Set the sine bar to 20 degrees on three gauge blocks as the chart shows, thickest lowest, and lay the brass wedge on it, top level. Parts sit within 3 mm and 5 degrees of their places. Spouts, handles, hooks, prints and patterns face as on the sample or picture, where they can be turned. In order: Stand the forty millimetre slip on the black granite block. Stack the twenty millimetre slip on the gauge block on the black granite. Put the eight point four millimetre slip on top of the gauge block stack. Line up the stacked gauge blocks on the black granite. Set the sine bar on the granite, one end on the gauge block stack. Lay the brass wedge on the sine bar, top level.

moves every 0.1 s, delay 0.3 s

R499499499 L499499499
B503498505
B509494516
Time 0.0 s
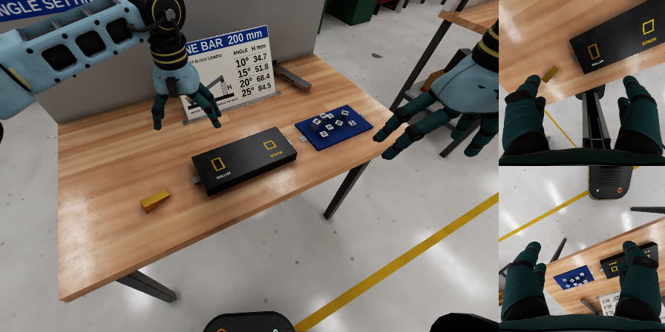C554 R567569315500600500400500495112t519434631i519566631m481566631r481434631e613517253 L461589352500600500600500505112t519566631i519434631m481434631r481566631e409544297

B518489532
B527485547
R501502503 L501502503 B534481558
B538479564
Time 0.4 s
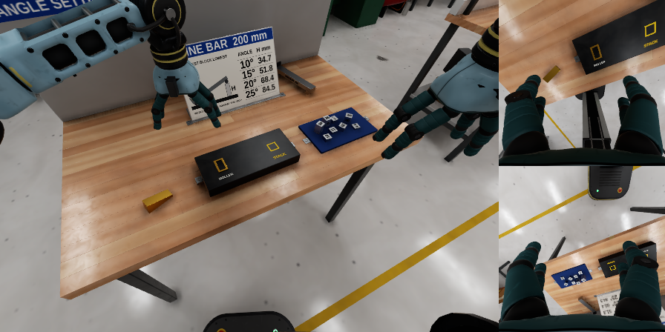C553 R567568316500600500400500495112t519434631i519566631m481566631r481434631e613517252 L461589353500600500600500505112t519566631i519434631m481434631r481566631e410544299

B540478568
B539478567
B536480562
B530483553
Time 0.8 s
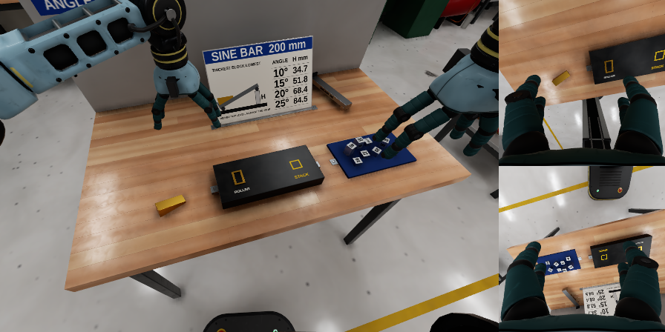C554 R567569315500600500400500495112t519434631i519566631m481566631r481434631e612517248 L461590352500600500600500505112t519566631i519434631m481434631r481566631e409544297

B523487541
B515492526
B506497511
hold
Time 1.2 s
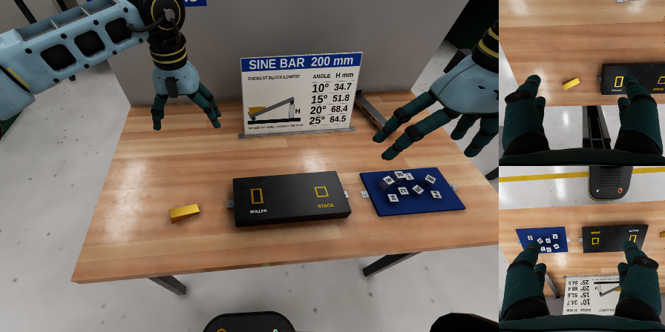C554 R567569314500600499400500495112t519434631i519566631m481566631r481434631e613517252 L461589351500600500600500505112t519566631i519434631m481434631r481566631e408543295

hold
hold
hold
hold
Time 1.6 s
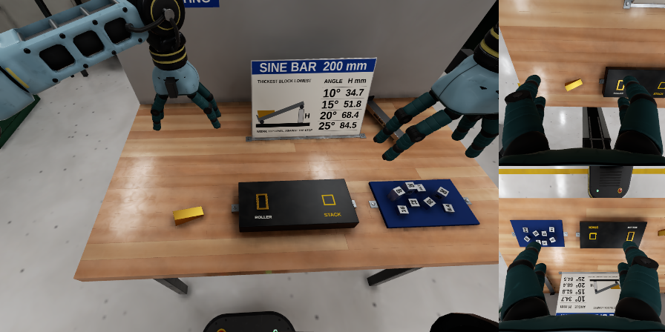C553 R567568314500600500400500495112t519434631i519566631m481566631r481434631e613517253 L461589352500600500600500505112t519566631i519434631m481434631r481566631e408543297

hold
hold
hold
hold
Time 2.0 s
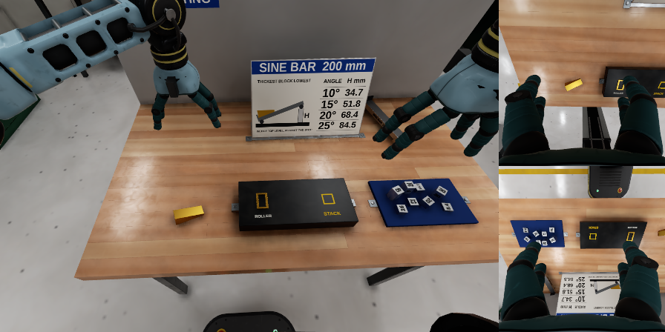C554 R567569315500600500400500495112t519434631i519566631m481566631r481434631e613517253 L461589352500600500600500505112t519566631i519434631m481434631r481566631e409544296

R502500499500499500500
R508502501501497500500e502503498
R516505502501493500500e505506493
R525509502502489501500e508511489
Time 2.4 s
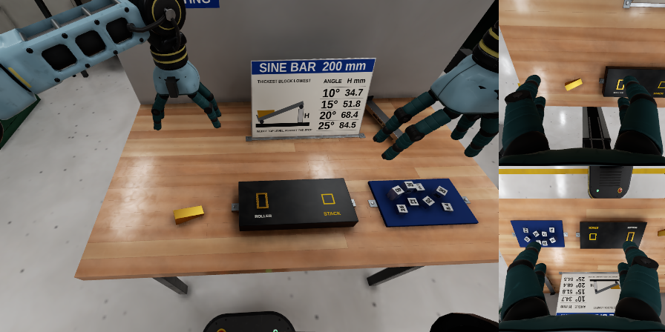C553 R568569315500600500400500494112t519434631i519566631m481566631r481434631e613517254 L461589352500600500600500505112t519566631i519434631m481434631r481566631e409544297

R532514501503484501500e511517486
R536520500503479501500e513523484
R537527500503474501500e514528485
R534534500503468502500
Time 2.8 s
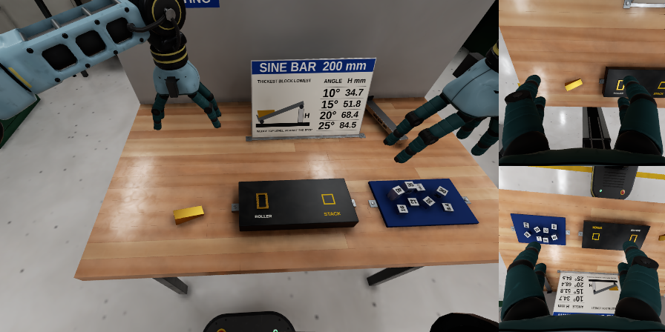C554 R577573316498600502402498479112t519434631i519566631m481566631r481434631e616521249 L461589352500600500600500505112t519566631i519434631m481434631r481566631e409544297

R527540501502463501500e513537492
R517546501502457501500e510538499
R507549503502453500500e508541507
R497549504502449499500e506542514
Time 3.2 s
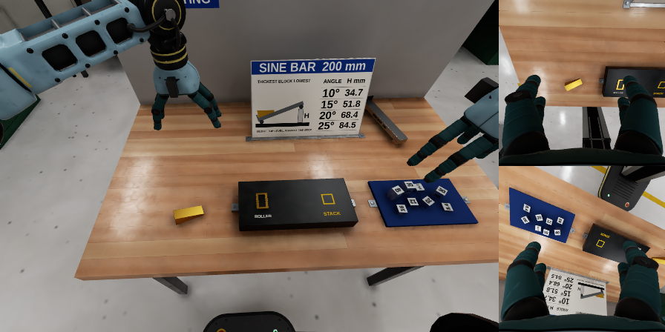C553 R588583317494600504415497448112t519434631i519566631m481566631r481434631e621533245 L461589352500600500600500505112t519566631i519434631m481434631r481566631e409544297

R489546506502447498500e504538519
R483542508502447497500
R481536508502450496500
R481530507502454495500e497524524
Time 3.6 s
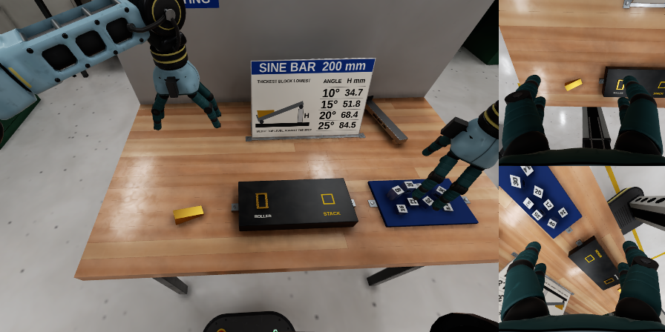C553 R588603319492600501468498405112t519434631i519566631m481566631r481434631e623547248 L461589352500600500600500505112t519566631i519434631m481434631r481566631e408544297

R483524506502460495500e496516521
R486517505502467496500e496508519
R489511504501476497500e497503515
R493506502501486498500e498500510
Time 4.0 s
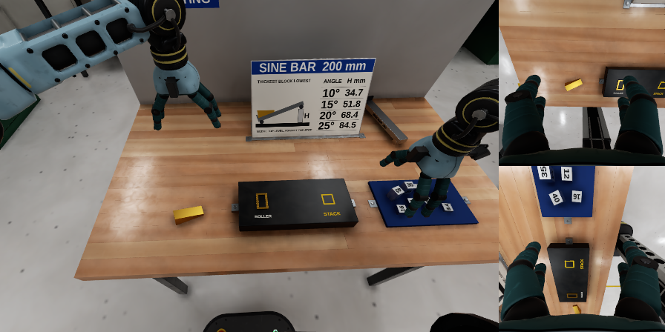C554 R582613322497600499518500402112t519434631i519566631m481566631r481434631e622556255 L461590352500600500600500505112t519566631i519434631m481434631r481566631e409544297

hold
R499500499501498499500
hold
R499499498500500500500
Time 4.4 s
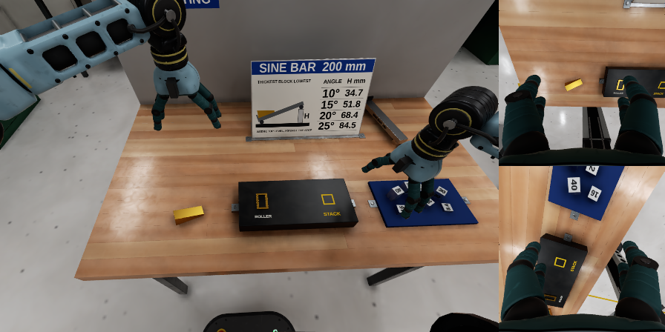C554 R580616323500600500540500408112t519434631i519566631m481566631r481434631e622556259 L461590352500600500600500505112t519566631i519434631m481434631r481566631e409544297

hold
R499500499t500507500i500493500m500493500r500507500 L499500499
R501501500t500512500i500488500m500488500r500512500
R502502501t500511500i500489500m500489500r500511500
R503502501t500511500i500489500m500489500r500511500
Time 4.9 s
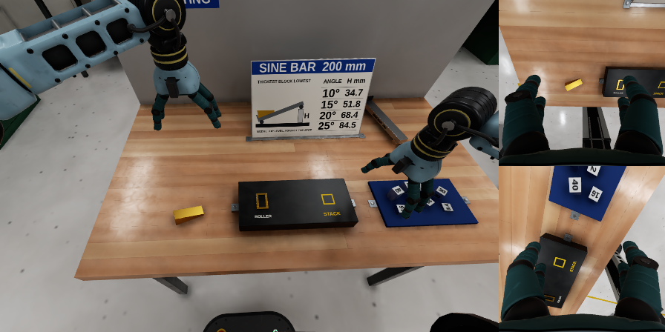C554 R580616323500600500540500408112t519436631i519564631m481564631r481436631e622556259 L461589352500600500600500505112t519566631i519434631m481434631r481566631e409544297

R504503502t500511500i500489500m500489500r500511500
R506506503t500511500i500489500m500489500r500511500
R509508504t500511500i500490500m500490500r500510500
R510510505t500511500i500490500m500490500r500510500
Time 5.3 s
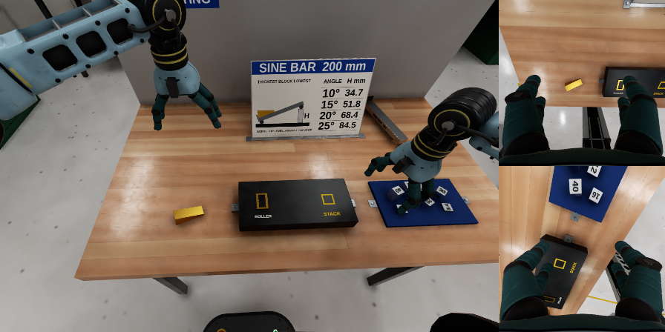C554 R581617324500600500540500408083t519451631i519550632m481550632r481450632e621556259 L461590352500600500600500505112t519566631i519434631m481434631r481566631e409544297

R512510507t500511500i500489500m500489500r500511500
R513511507t500512500i500489500m500489500r500511500
R514513508t500505499i500489499m500489499r500511499
R515514508t500506499i500495499m500495499r500505499
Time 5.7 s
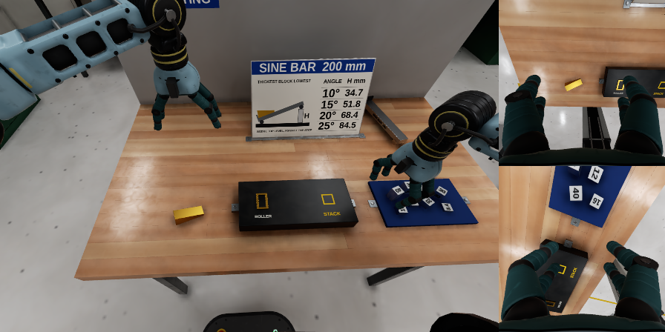C554 R584621326500600500540500408061t519463631i519540632m481540632r481460632e621557259 L461590352500600500600500505112t519566631i519434631m481434631r481566631e409544297

R516515509i500494500m500494500r500506500
R515515509i500496499m500496499r500504499
R514514508t500509498i500484496m500484496r500516496
R512513507t500504500i500494499m500494499r500506499
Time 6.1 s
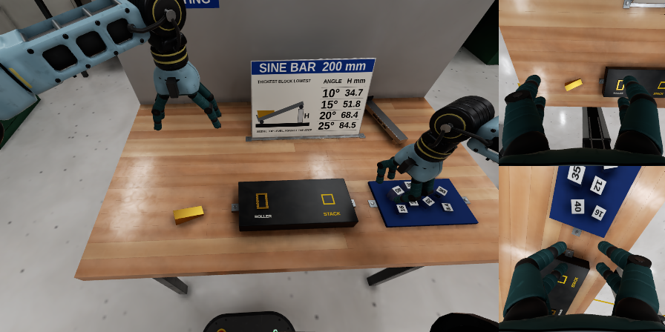C554 R591626330500600499540500408040t519473631i519529631m481529631r481471631e621558261 L461590352500600500600500505112t519566631i519434631m481434631r481566631e409544297

R511513506t500509498i500487497m500487497r500513497
R510512505t500495501i500506502m500506502r500494502
R508511504
R505509502
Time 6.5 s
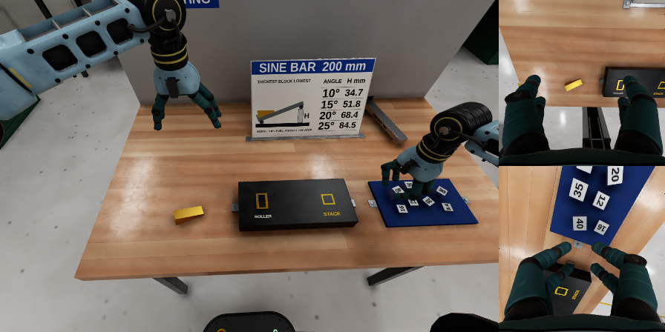C554 R596632333499600499540500408022t519480630i519519629m481518629r481482629e620560262 L461590352500600500600500505112t519566631i519434631m481434631r481566631e409544297

R502507500
R500506499
R500505499
hold
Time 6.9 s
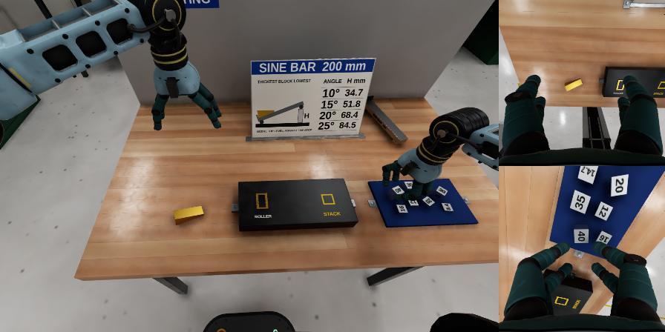C554 R598635334500600500540500408034t519475631i519524631m481524631r481476631e620561263 L461590352500600500600500505112t519566631i519434631m481434631r481566631e408544297

hold
hold
hold
hold
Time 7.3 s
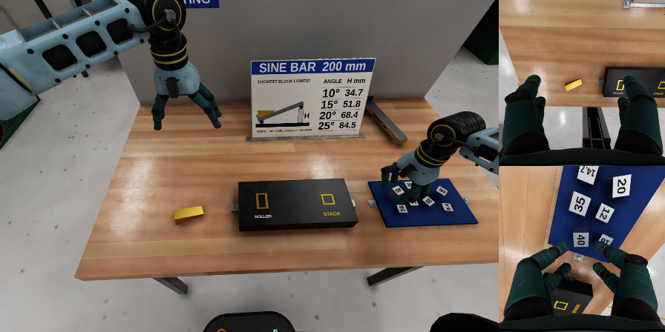C554 R598637334500600500540500408035t519474631i519525631m481525631r481475631e620562263 L461590352500600500600500505112t519566631i519434631m481434631r481566631e409544297

hold
R498498498
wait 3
R500503499
R500507499
R501512499500499499500
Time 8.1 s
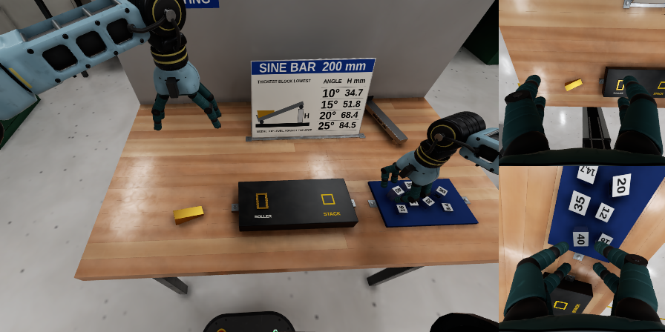C554 R598637334500600500540500408035t519474631i519525631m481525631r481475631e620561263 L461590352500600500600500505112t519566631i519434631m481434631r481566631e409544297

R500514500
R500513499
R499510499
hold
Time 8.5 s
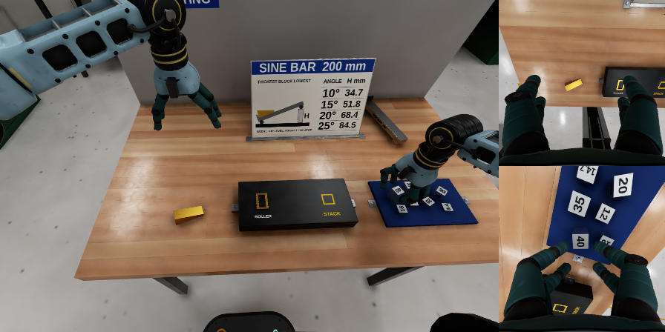C554 R599641334500600500541500409035t519474631i519525631m481525631r481475631e619563264 L461590352500600500600500505112t519566631i519434631m481434631r481566631e409544297

hold
hold
hold
Rt500511500i500489500m500489500r500511500
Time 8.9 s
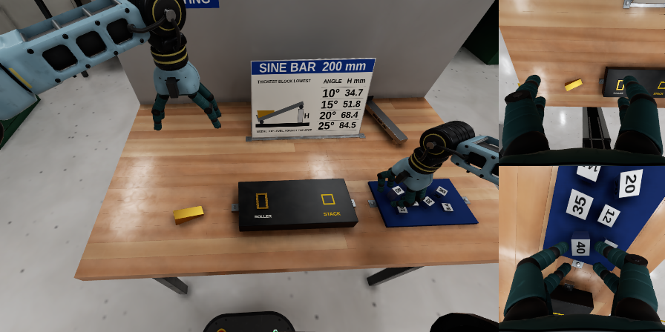C554 R599643334500600500541500409035t519474631i519525631m481525631r481475631e619564265 L461590352500600500600500505112t519566631i519434631m481434631r481566631e409544297

Rt500505499i500492498m500492498r500508498
Rt500503500i500496500m500496500r500504500
Ri500498500m500496500r500504500
Rt500509498i500487496m500488496r500512496
Rt500517494i500475489m500476489r500524489
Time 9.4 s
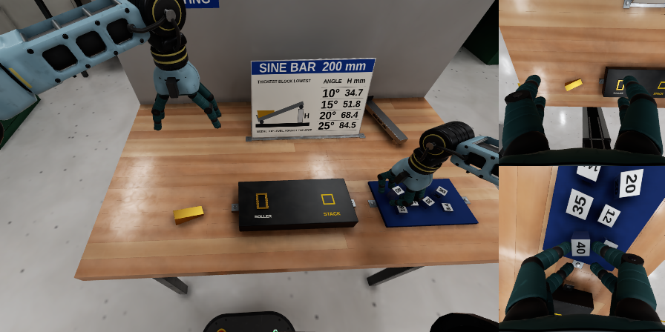C554 R599643334501600500541500409023t519480630i519519630m481518630r481482630e619564265 L461590352500600500600500505112t519566631i519434631m481434631r481566631e409544297

Rt500522490i500468482m500470483r500530483
Rm500479487r500521487
R499496499t500522490i500468482
R499489499t500521491m500481489r500519489
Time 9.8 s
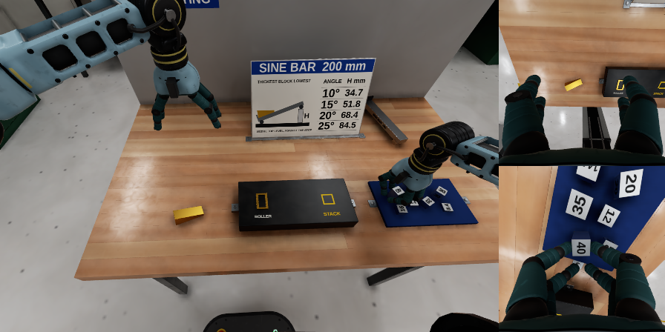C554 R599644334500600500541500409018t519482630i519516630m481505626r481495626e619564265 L461590352500600500600500505112t519566631i519434631m481434631r481566631e409544297

R495481498500498500500
R488475498500494500500
R481475497500486500500t500520491i500469483m500482489r500518489
R479481497500474500500
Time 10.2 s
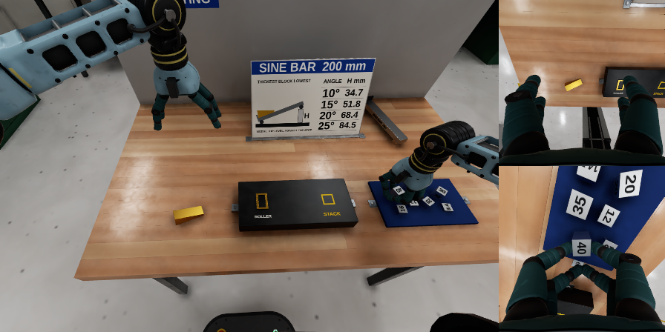C554 R598641334500600500541500409018t519483630i519517630m481505626r481495626e619563264 L461590352500600500600500505112t519566631i519434631m481434631r481566631e408544297

R479488497500465500500t500519492i500470484m500483490r500517490
R481492497500461500500
R481494498500461500500
R482495497500460500500
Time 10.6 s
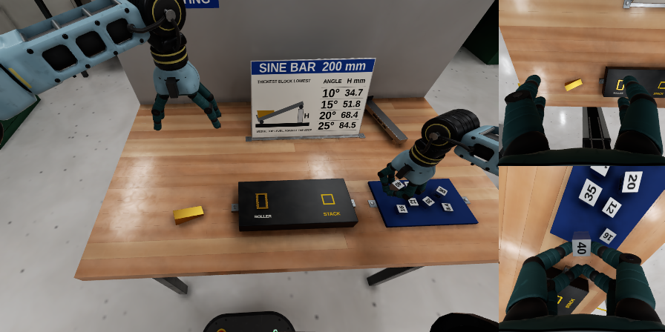C554 R593634334501600500560500420018t519483630i519517630m481505626r481495626e619562264 L461590352500600500600500505112t519566631i519434631m481434631r481566631e409544297

R482496497500460500500
R482496497500460500500
R481497497500461501500
R481497497500461501500
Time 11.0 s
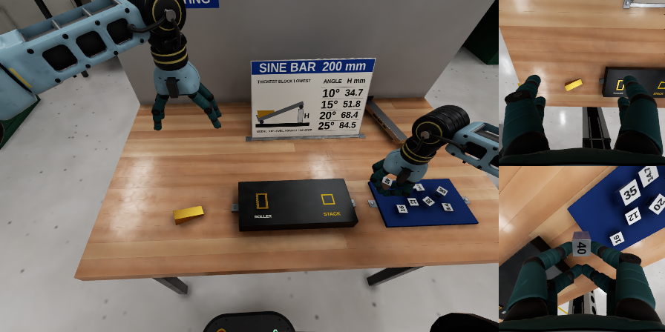C554 R586633333501600500591499458018t519483630i519517630m481505626r481495626e619562265 L461590352500600500600500505112t519566631i519434631m481434631r481566631e408544297

R482497497500460500500e497499508
R482496497501460500500
R482496497501460500500
R482497497500460500500
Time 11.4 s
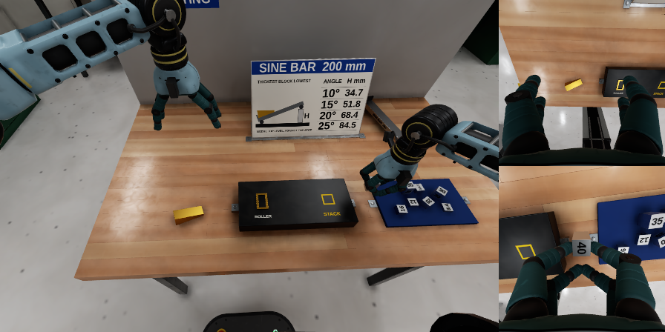C554 R580632333500600500600500506018t519483630i519517630m481505626r481495626e618563267 L461590352500600500600500505112t519566631i519434631m481434631r481566631e409544297

R482497497500460500500
R482496498500461500500
R481496498500461501500
R482496497500460501500
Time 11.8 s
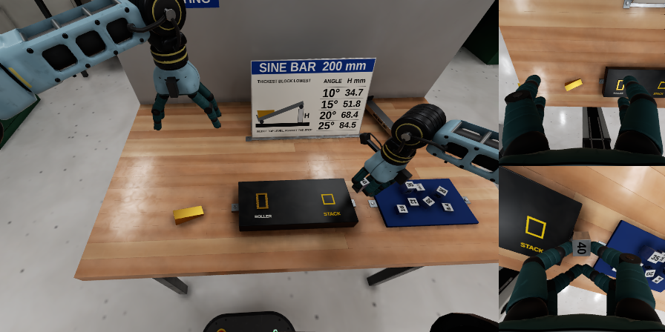C554 R573631332500600500581500559018t519483630i519517630m481505626r481495626e617563270 L461589352500600500600500505112t519566631i519434631m481434631r481566631e409544297

R482497497500460500500
R482497497501460500500
R480498497501462500500
R477499496500465500500
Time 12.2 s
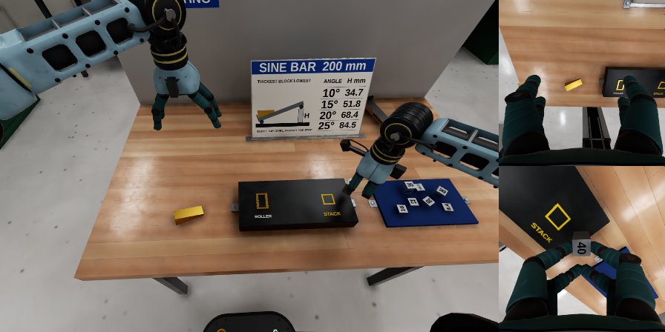C554 R567630331499600500543500590018t519483630i519517630m481505626r481495626e615564272 L461589352500600500600500505112t519566631i519434631m481434631r481566631e409544297

R478503497500473500500
R483507497
R491507498500494501500
R496504498
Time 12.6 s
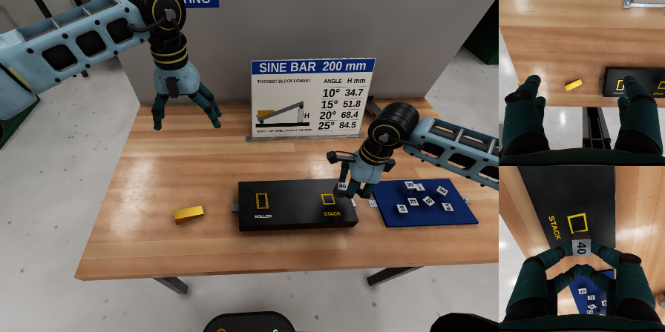C554 R559630331500600500500500600018t519483630i519517630m481505626r481495626e613565276 L461589352500600500600500505112t519566631i519434631m481434631r481566631e409544297

hold
hold
hold
R499501500
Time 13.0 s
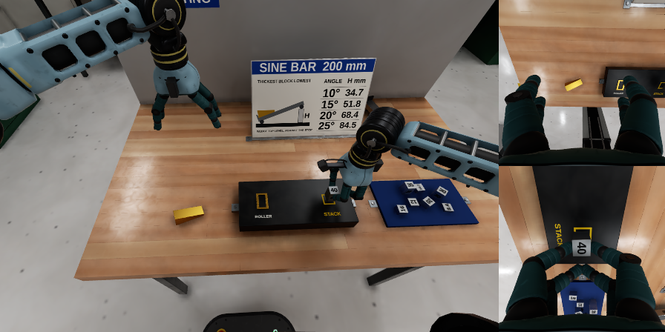C554 R557632330499600500495500600018t519483630i519517630m481505626r481495626e612567277 L461589352500600500600500505112t519566631i519434631m481434631r481566631e409544297

R500504501
R500506501501500499500
R500507500
R499506499
R499504499
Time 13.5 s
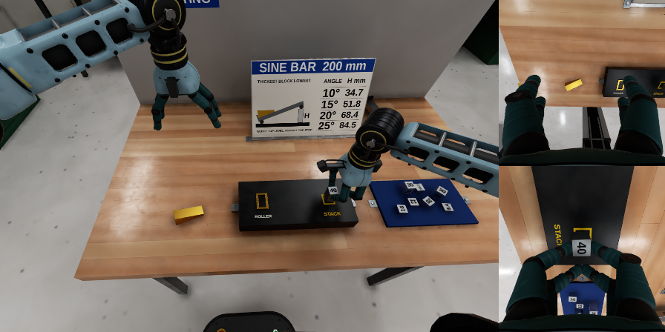C554 R557634331499600500495500600018t519483630i519517630m481505626r481495626e612567277 L461589352500600500600500505112t519566631i519434631m481434631r481566631e409544297

R499502499
hold
hold
Rt500509497i500484494m500492496r500508496
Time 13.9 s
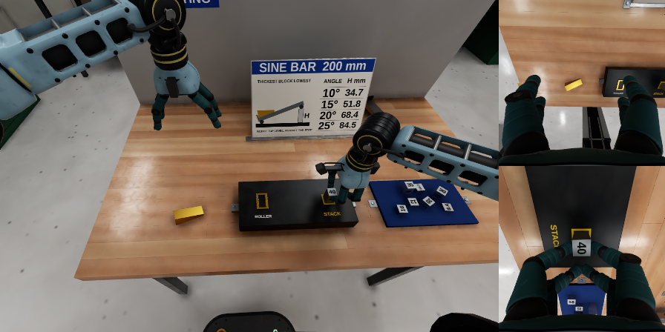C554 R557636331500600501495499600018t519483630i519517630m481505626r481495626e611568278 L461589352500600500600500505112t519566631i519434631m481434631r481566631e409544297

Rt499500500i500501500m500501500r500501500
R500500499t500498500i500502500m500502500r500498500
Rt500496500i500504500m500504500r500496500
Ri500504500m500503500r500496500
hold
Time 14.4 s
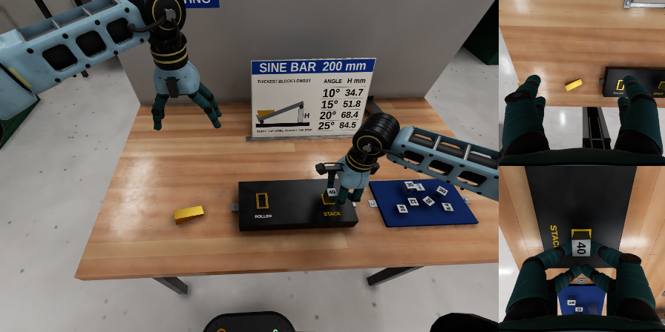C554 R557636331500600501495499600021t518481630i519518631m481507627r481494627e612568278 L461589352500600500600500505112t519566631i519434631m481434631r481566631e409544297

Rm500509502r500491502
Rm500511503r500489503
R499496498t500499501i500501500m500510503r500489503
R499490499m500507502
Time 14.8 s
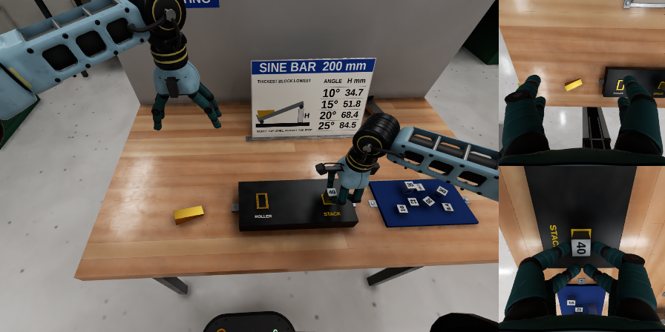C554 R557636331500600501495499600028t518478630i519522631m481511627r481489627e611568278 L461589352500600500600500505112t519566631i519434631m481434631r481566631e409544297

R503481499500501500500r500496501
R511473498500502500500i500501500m500503501r500497501
R520472498500509499500
R528480497500519497500
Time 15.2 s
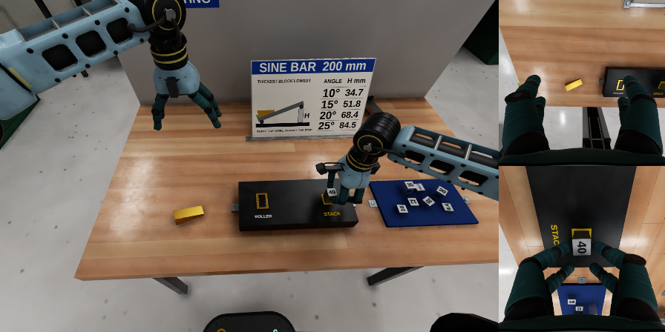C554 R557634331500600501495499600030t518477631i519523631m481521630r481479630e612567277 L461589352500600500600500505112t519566631i519434631m481434631r481566631e409544297

R532490498499529496500
R531497498499536495500
R529501498498539495500
R527503498497540495500
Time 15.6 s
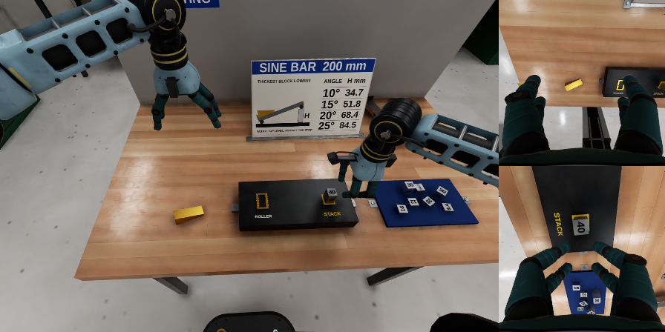C554 R565626331501600501510499599031t518477631i519523631m481523631r481477631e616563273 L461589352500600500600500505112t519566631i519434631m481434631r481566631e409544297

R527503498497540495500e501496499
R526503498497540495500
R526503498496539496500
R527503498496539497500
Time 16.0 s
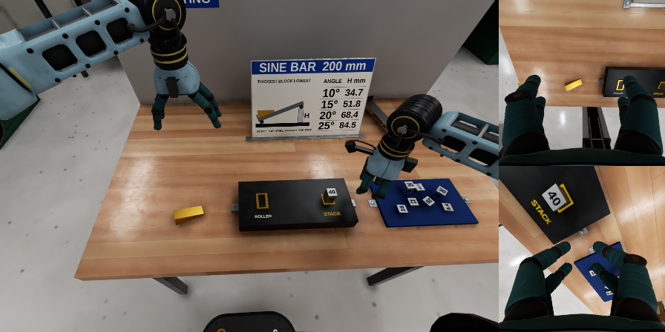C554 R577627330507600495561500580031t518477631i519523631m481523631r481477631e617562270 L461589352500600500600500505112t519566631i519434631m481434631r481566631e409544297

R527503498495539497500
R527503498495540497500
R527503498495540498500
R527503498495539499500
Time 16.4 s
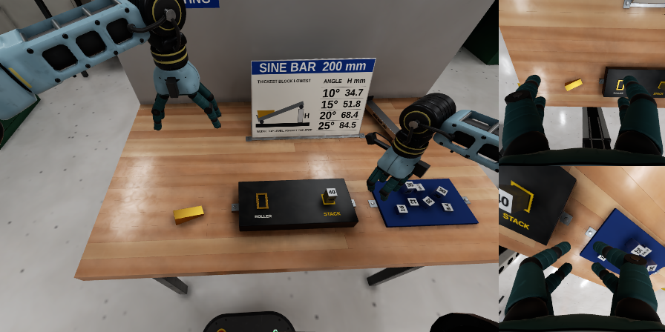C554 R587628330506599486591500541031t518477631i519523631m481523631r481477631e617561269 L461589352500600500600500505112t519566631i519434631m481434631r481566631e409544297

R527503497495539500500
R527504497495539500500
R527503498495539501500
R527503498495539501500
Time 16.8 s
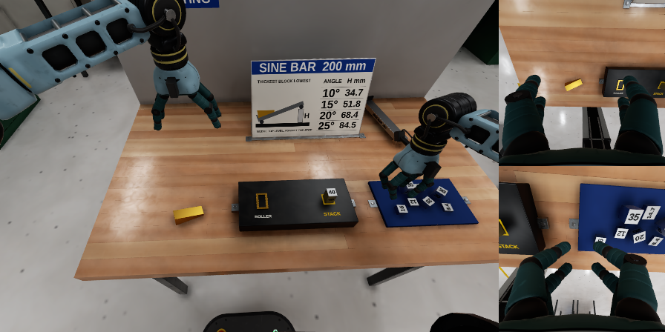C554 R596629329499598479600500499031t518477631i519523631m481523631r481477631e618562268 L461589352500600500600500505112t519566631i519434631m481434631r481566631e409544297

R528503497496539502500
R528503497496540502500
R530504497497538503500
R533507497498533503500
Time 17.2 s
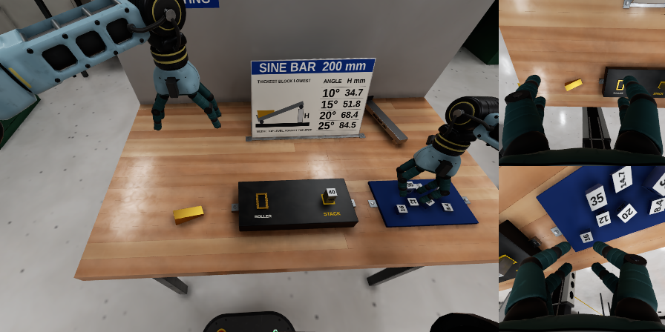C554 R606631329486596475587500451031t518477631i519523631m481523631r481477631e618562267 L461589352500600500600500505112t519566631i519434631m481434631r481566631e408544297

R530510497498524502500
R520513497499513501500
R510511498500505500500
hold
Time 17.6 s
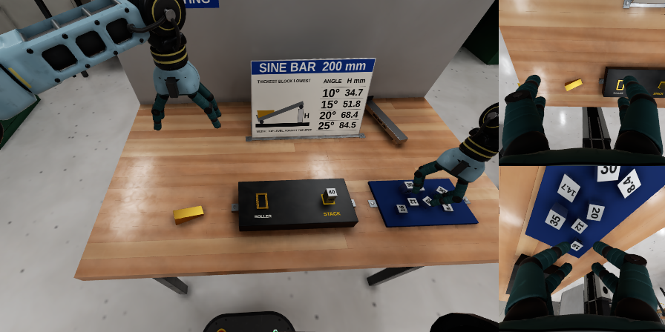C554 R617633328472594481557500418031t518477631i519523631m481523631r481477631e619562266 L461589352500600500600500505112t519566631i519434631m481434631r481566631e408544297

hold
R499500498
hold
hold
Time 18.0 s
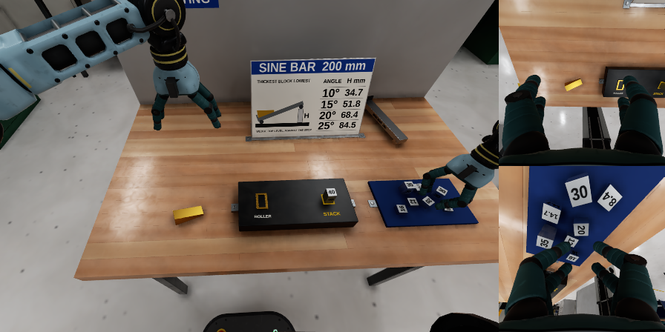C554 R621637328470594483550500414031t518477631i519523631m481523631r481477631e618563266 L461589352500600500600500505112t519566631i519434631m481434631r481566631e408544297

hold
R499502499
R499506500
R500512500
